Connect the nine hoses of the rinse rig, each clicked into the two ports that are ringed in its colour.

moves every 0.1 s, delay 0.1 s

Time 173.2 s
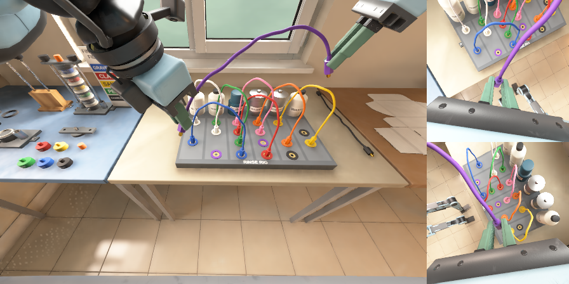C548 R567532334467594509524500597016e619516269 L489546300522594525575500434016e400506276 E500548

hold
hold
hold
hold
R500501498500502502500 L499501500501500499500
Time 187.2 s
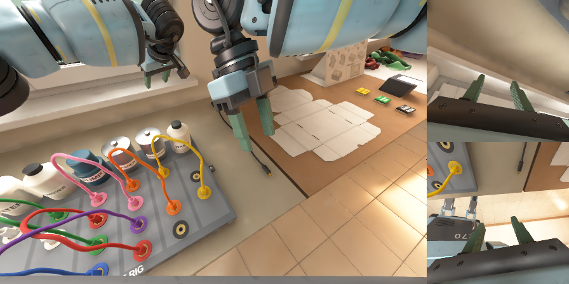C548 R523552293535583456578500562056e575504284 L453560370460583539430500428056e425516289 E500548

B539476457
B533480464
B526485472
B519489480
B511494488
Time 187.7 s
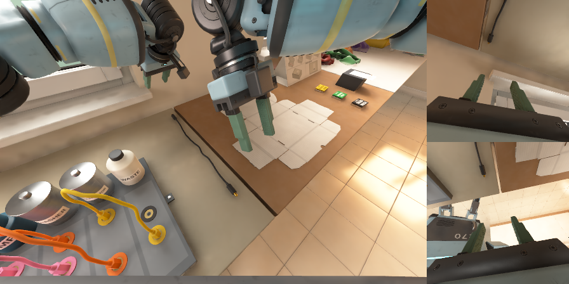C548 R523552293535583456578500562056e575504284 L453560370459583539430500428056e425516289 E500548

hold
hold
hold
hold
hold
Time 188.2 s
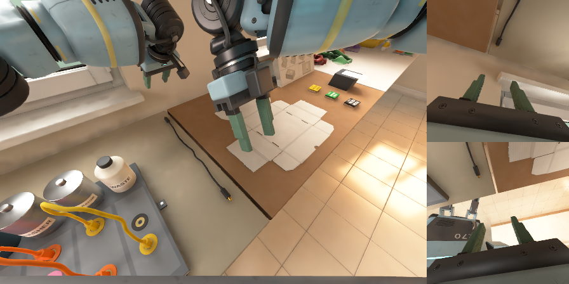C548 R523552293535583456578500562056e576504285 L453560370460583539430500428056e426516290 E500548

hold
hold
R497505499499500499500 L500504502501502501500
R495511498498500498500 L499509505502503502500
R491520497496500497500e487508505 L497517508503505503500
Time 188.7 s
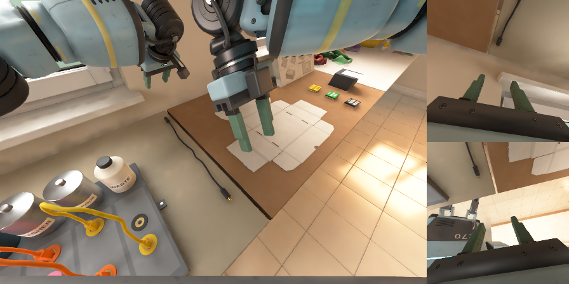C548 R523553293535583456578500562056e575505285 L454560371460582540429500429056e425516290 E500548

R487527497495501497500e481505504 L495522510504507504500
R485535497495501497500e477510506 L492529510504507504500
R485540497496501496500e478521509 L491534510504506504500
R487545498497501497500e481527510 L493538509504505503500
R490545499498500498500 L495537507503504502500
